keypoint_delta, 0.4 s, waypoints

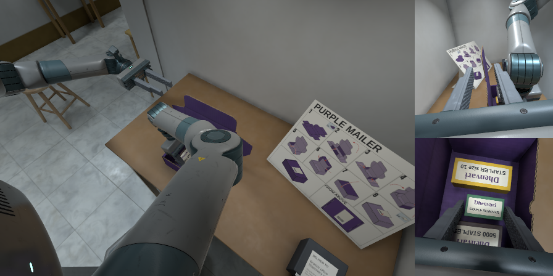R -69 744 352, 39 88 -26, -55 0 -84, 78. L -165 491 523, 83 0 -55, -55 0 -83, 40. Base. Camera 1568, -2 84 53, 100 3 0

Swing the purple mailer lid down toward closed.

R500456500 L500500500500501500500501500 B500500500
